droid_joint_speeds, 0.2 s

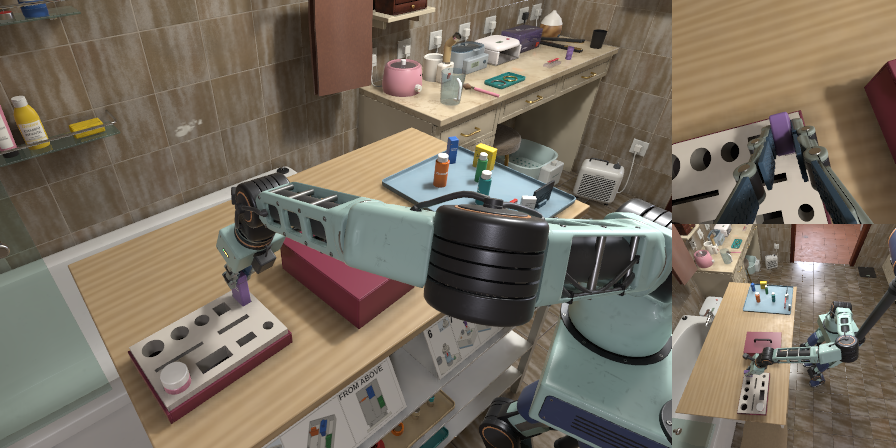R joints -69 66 -73 97 -110 -42 -6, 643 169 106, 48 -14 -86, -29 -96 0, 19. Torso joints 384. Base. Camera 126 610 706, 44 -67 -60, -85 -53 -3

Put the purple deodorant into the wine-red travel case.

[-0.01, 0.06, -0.04, 0.00, 0.08, -0.04, -0.03, 0.92, -0.011, 0.000, 0.000, 0.00]
